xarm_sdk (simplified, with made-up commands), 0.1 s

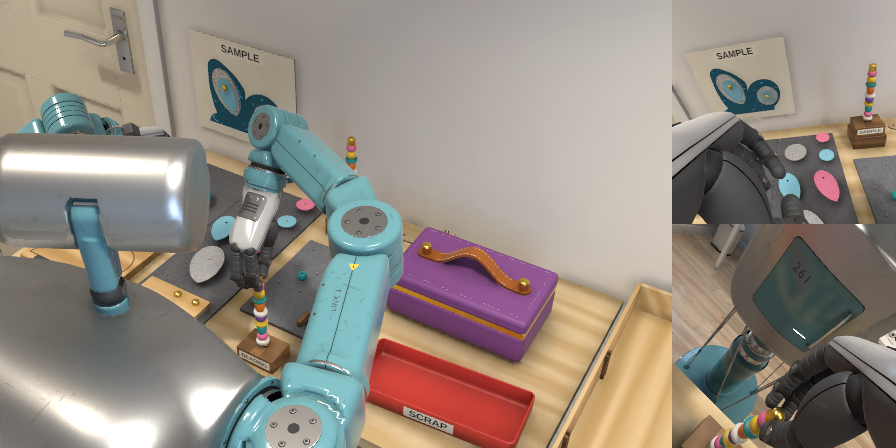R 428 60 174, 0 0 -100, -100 -7 0, 11, tips 15 34 125, 24 60 126, 6 59 126. L 512 281 220, 18 -47 -87, -94 -35 0, 10, tips 18 -29 106, 18 -65 108, 6 -44 74. Base. Camera -341 -551 1026, 68 41 -61, 52 -85 0
right.set_servo_cartesian([428.1, 60.3, 174.4, -179.9, 0.1, -86.1])
right.set_gripper_position(98)
right.move_thumb(15.2, 33.5, 124.7)
right.move_index(24.3, 60.5, 125.8)
right.move_middle(6.3, 58.7, 125.8)
left.set_servo_cartesian([512.1, 281.0, 220.1, -180.0, -30.0, -69.6])
left.set_gripper_position(90)
left.move_thumb(17.9, -29.1, 106.3)
left.move_index(17.9, -64.8, 107.5)
left.move_middle(6.4, -43.6, 73.8)
base.move(0.0, 0.0, 0.0)

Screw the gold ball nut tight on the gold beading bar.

right.set_servo_cartesian([428.2, 60.3, 174.4, -179.9, 0.1, -87.6])
right.set_gripper_position(0)
right.move_thumb(16.1, 41.5, 122.7)
right.move_index(23.3, 56.5, 124.8)
right.move_middle(6.3, 54.7, 123.8)
left.set_servo_cartesian([512.3, 281.2, 219.9, -180.0, -30.0, -69.6])
left.move_thumb(17.8, -28.6, 106.7)
left.move_index(17.9, -64.8, 107.4)
left.move_middle(6.4, -43.6, 74.0)
